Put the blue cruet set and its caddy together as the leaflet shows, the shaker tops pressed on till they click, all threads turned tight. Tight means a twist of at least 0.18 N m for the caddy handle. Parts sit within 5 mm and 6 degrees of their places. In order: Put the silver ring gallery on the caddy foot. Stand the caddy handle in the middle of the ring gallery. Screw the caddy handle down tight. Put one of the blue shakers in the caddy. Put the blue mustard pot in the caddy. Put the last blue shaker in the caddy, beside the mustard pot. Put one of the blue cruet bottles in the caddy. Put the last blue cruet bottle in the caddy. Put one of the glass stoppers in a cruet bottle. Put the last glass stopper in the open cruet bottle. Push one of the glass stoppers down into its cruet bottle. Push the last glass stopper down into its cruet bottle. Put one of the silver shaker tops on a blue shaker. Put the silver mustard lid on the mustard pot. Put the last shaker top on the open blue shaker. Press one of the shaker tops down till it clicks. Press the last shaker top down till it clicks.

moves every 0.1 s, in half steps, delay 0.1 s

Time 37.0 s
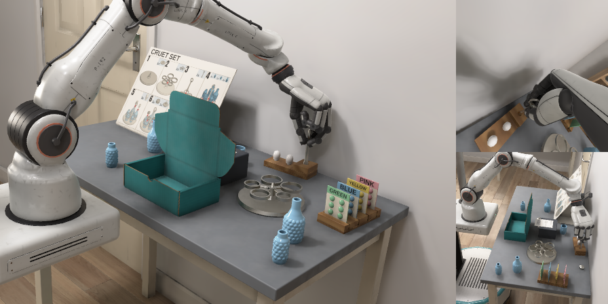C520 R565618612505600499597495477000t521554676i533573678m509575678r486557590l470556581e452524553

R498468499t501505499r500501496l500501497
R498456499
R499456497500498500500
R500458494503488503500t501506498r499502498l500501498
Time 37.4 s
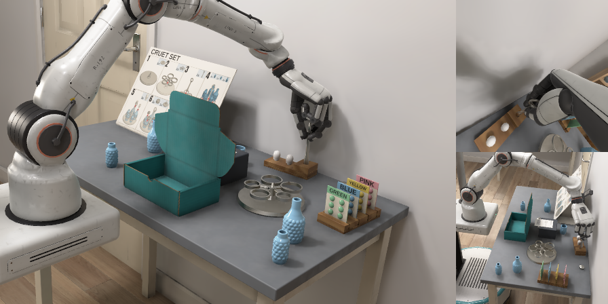C520 R565612612505600499597495477000t521554677i534572678m509575678r486558585l470557577e451523552

R500464489508478507500t501507498r499501497
R501474481510466513500r499501497l500501497
R500484478512458513500t501507498i499496499m500496499r500501497l500501498
R498488478512458513500r500502498
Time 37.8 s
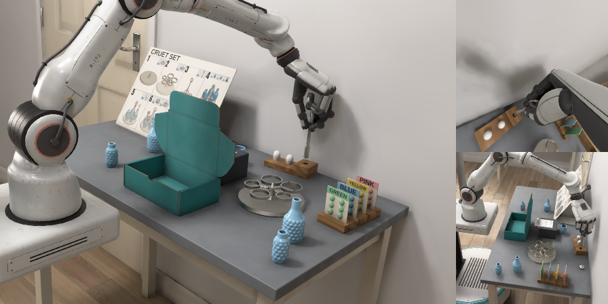C520 R565605610500600503600501493000t522555676i534573678m509575678r486559582l469558574e449519547

R495490479512460513500
R495492479509462514500
R495494479507464516500
R494496478506460517500
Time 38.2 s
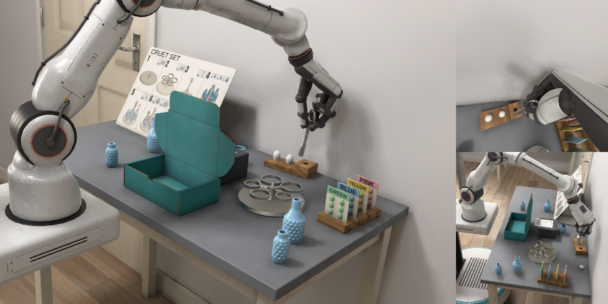C520 R564603606488599508597510523000t522554676i534572678m509574678r486560580l469559573e451518540

R490498477508458518500
R485498473507454520500
R483498467505450521500
R479500462500452522500
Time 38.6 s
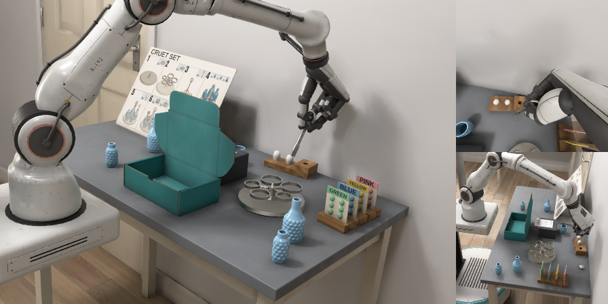C520 R561603601473596505583521552000t522554676i534572678m509574678r486560580l469559573e459522537

R477502459498456521500
R481506471499472514500
R489508485499488508500
R492506493500494504500
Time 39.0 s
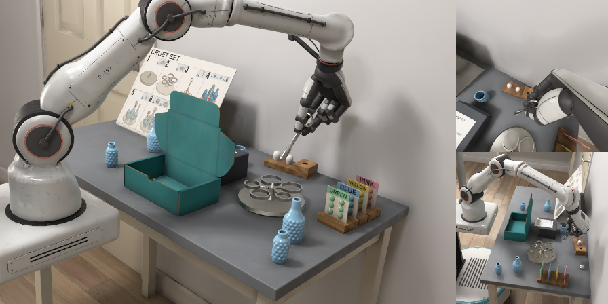C520 R557604594461592494561530574000t522554676i534572678m509574678r486560580l469559573e467529536

R497502497
hold
hold
hold
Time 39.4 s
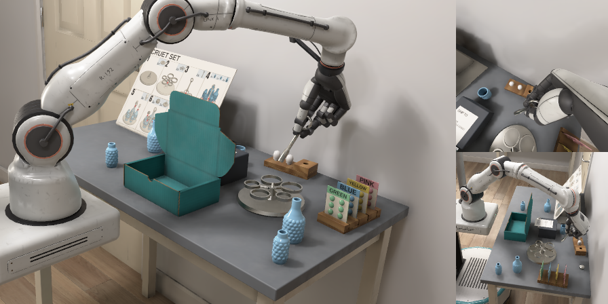C520 R556605593460591494558531575000t522554676i534572678m509574678r486560580l469559573e468530536

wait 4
R494490489
R490486477
R484486453
R478494431
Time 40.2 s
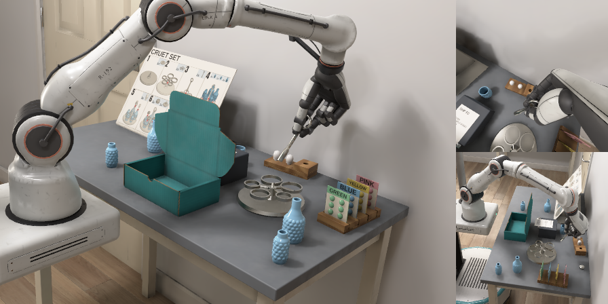C520 R555603591460591494558531575000t522554676i534572678m509574678r486560580l469559573e467528535

R473496410
R471500403
R476502413
R481504433t502508497i499498499m499496497r500501499l500500499
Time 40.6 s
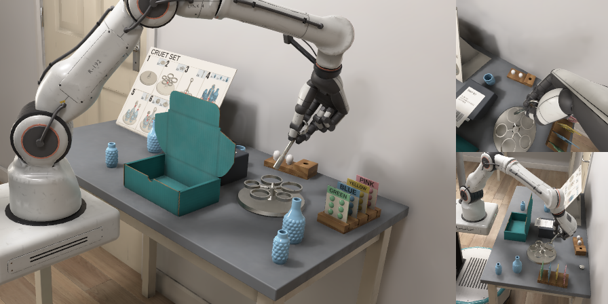C520 R550603573460592494558530575000t522554676i534572678m509574678r486560580l469559573e460520527

R487506456
R493506474497500501500
R497504490
Rt501506499i499496499m500498500
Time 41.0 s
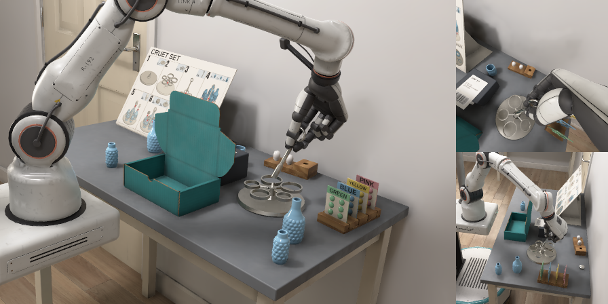C520 R547604562460591494559531575000t522556676i534573678m509573676r486561579l468559572e457518523

hold
hold
R503506499
R505512498t501507498i498495499m500497499
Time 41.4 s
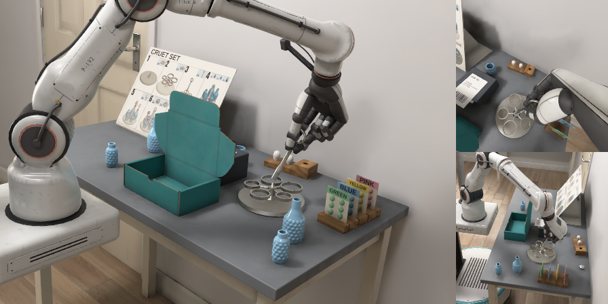C520 R547605562459591493558531575000t522556676i534573679m509573677r486561579l468559572e457518523

R503510497
R501502498
R498500499
R497502501
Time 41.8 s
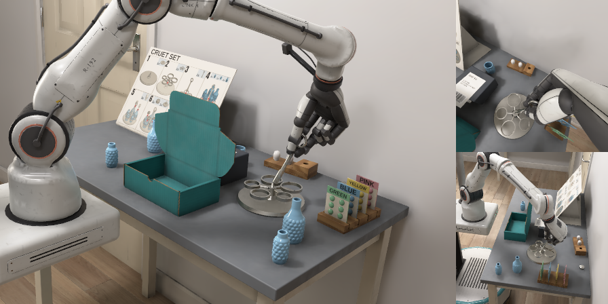C520 R549607562459591493558531575000t522555677i534573679m509573678r486561579l468559572e459519523

R497502501
R498502499
R496504499
R496504499
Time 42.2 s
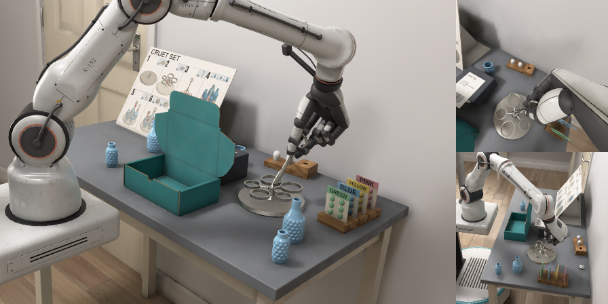C520 R549608562460591493558531575000t522555677i534572679m509573678r486561579l468559572e459519524

R496506500
R496508500
hold
R494508498
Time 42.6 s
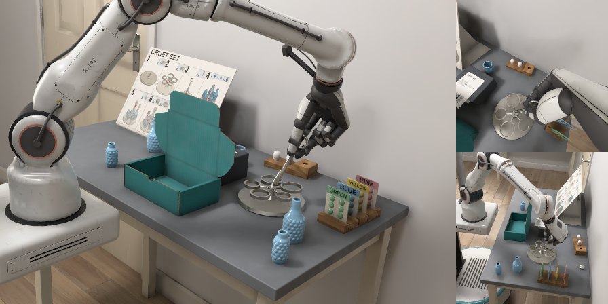C520 R549608562460591493558531575000t522555677i534572679m509572677r486561579l468559572e459519524

R494508498
hold
hold
R494496500
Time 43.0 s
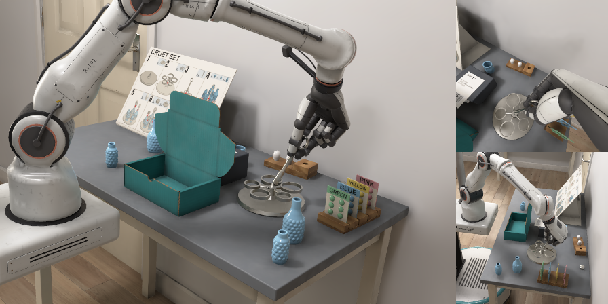C520 R549609562460591494558531575000t522555677i534572679m509572677r486561579l468559572e459519524

R493486502
R497478507
R504472517
R513476539
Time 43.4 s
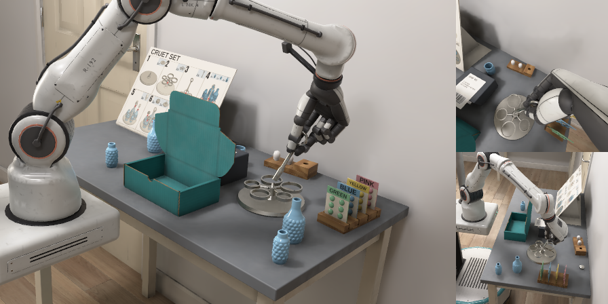C520 R549606563459591493558531575000t522555677i534572679m509572677r486561579l468559572e458519524

R518484565t501508497m500499499
R520490585
R521492594
R518498580
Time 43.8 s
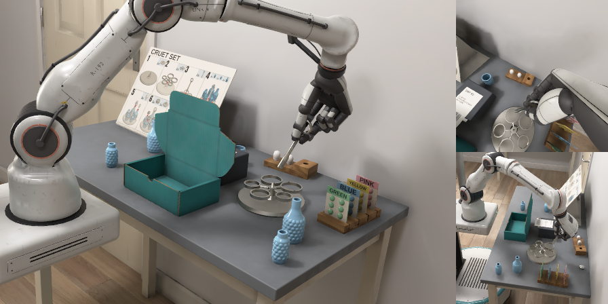C520 R553603578459591493558532575000t522556676i534572679m509573677r486561579l468559572e463523529

R513502561
R506504534
R502506518
R501504503
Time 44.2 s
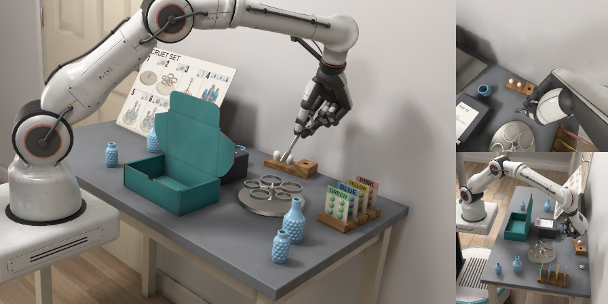C520 R556604590459591493558532575000t522556676i534572679m509573677r486561579l468559572e468529535

hold
hold
hold
R495492490
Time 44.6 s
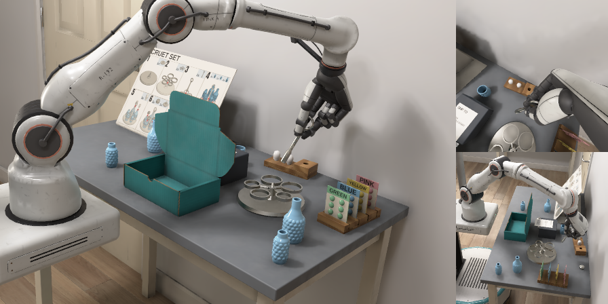C520 R556604590459591493558531575000t522556676i534572679m509573677r486561579l468559572e468529535

R492488477
R487488456
R482492437
R476496418
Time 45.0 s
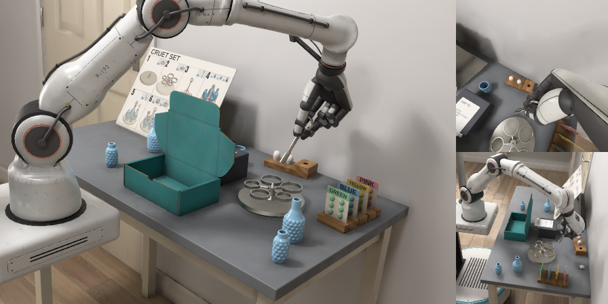C520 R555603585460591493558531575000t522556676i534572679m509573677r486561579l468559572e466527533

R471498409
R469502415
R471504431
R479506455i499495498m500499500
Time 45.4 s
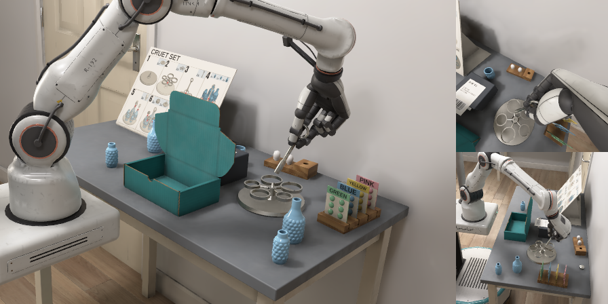C520 R549603565460591494559530575000t522556676i534572679m509573677r486561579l468559572e459519525

R486508475
R494506489
hold
hold
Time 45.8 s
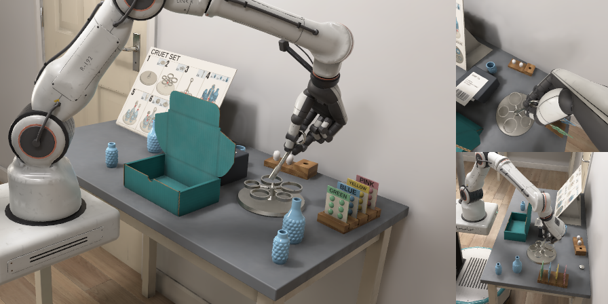C520 R547605560460591494559531575000t522556676i534572679m509574678r486561579l468559572e456517523

hold
R499506502
R501512503
R500510500
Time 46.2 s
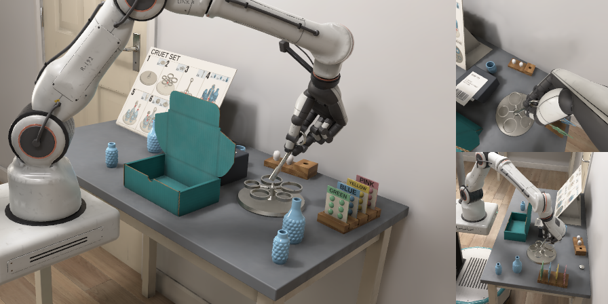C520 R547606560459591493558531575000t522556676i534572679m509574678r486561579l468559572e457518523

R498504499
hold
R497500501
R498502499
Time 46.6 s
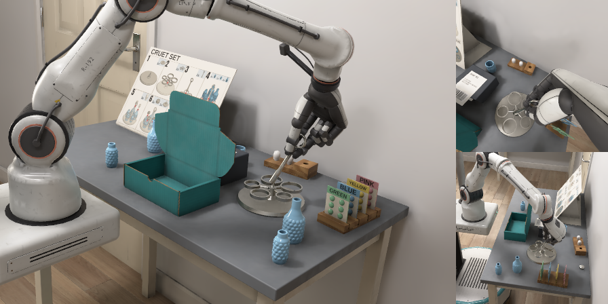C520 R547608560459591493558531575000t522556676i534572679m509574678r486561579l468559572e457518523

R498504499
R498504499
R496506500t501506499m500497499
R496506500
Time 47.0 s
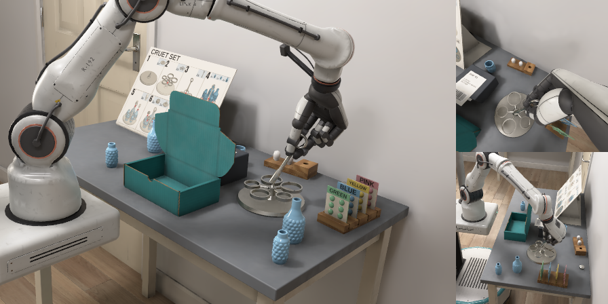C520 R547608560460591493558531575000t521557676i534572678m509573678r486561579l468559572e458518523

R496508500
R496510499
R494510498
hold
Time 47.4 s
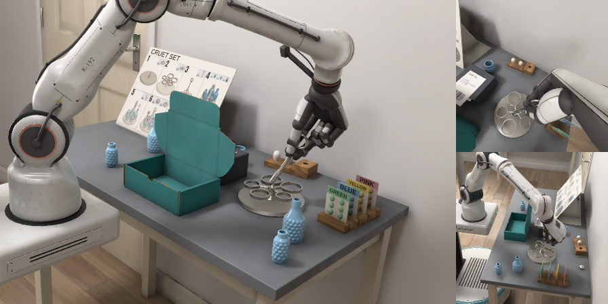C520 R548609560460591494558531575000t521556676i534571678m509572677r486561579l468559572e458518523

R494506500
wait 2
R496502500
R498498499
R498496499
R496494500
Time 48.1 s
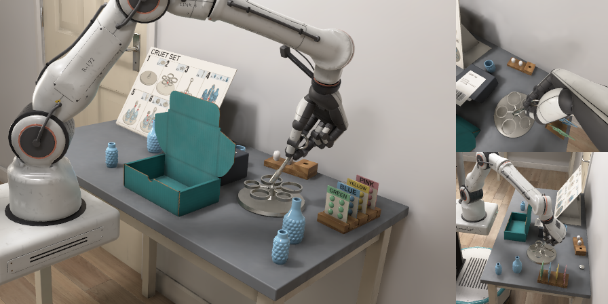C520 R548609560459591493558531575000t521557676i534571678m509572677r486561579l468559572e458519523

R497494503
R500494504
R501496503
hold
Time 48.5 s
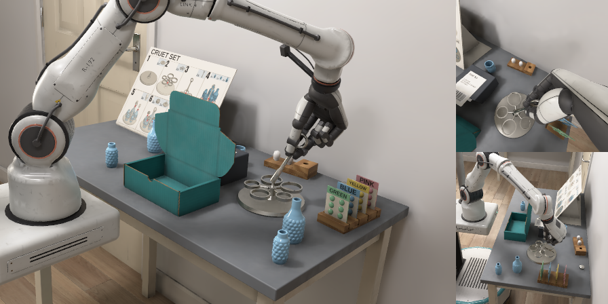C520 R548608561459591493558531575000t522557676i534571678m509573677r486561579l468559572e458519523

hold
R499498497
R501502498
R501502498
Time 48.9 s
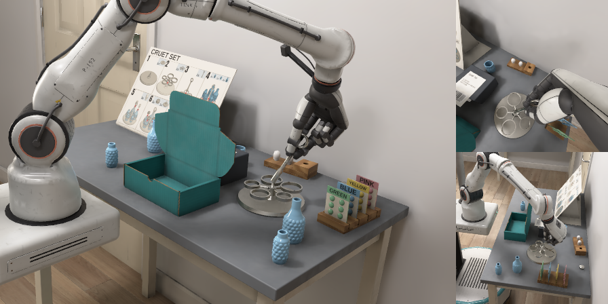C520 R548608561459591493558531575000t522557676i534571678m509573677r486561579l468559572e458519523

R498502499
R496500499
R496502499
R498500499
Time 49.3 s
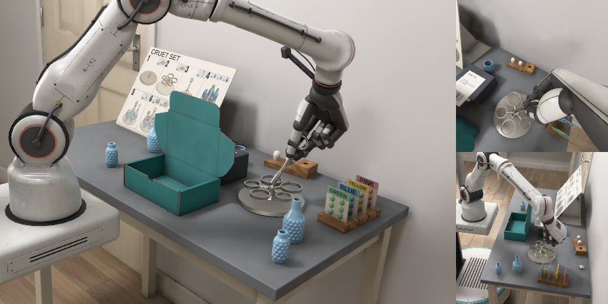C520 R548609561459591493558531575000t522557676i534571678m509573677r486561579l468559572e458519523

R498502499
R498502499
R498502499
R498502499
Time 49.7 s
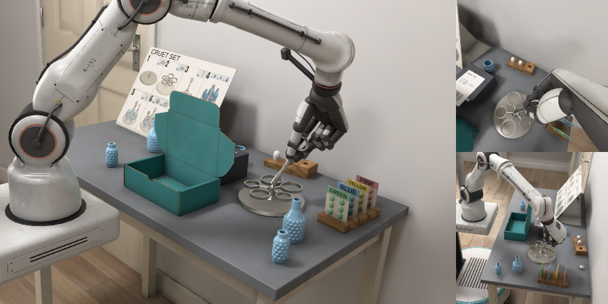C520 R548610561459591493558531575000t522557676i534571678m509573677r486561579l468559572e459519523

hold
R496502500
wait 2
R496502499
hold
R489498500501500492500
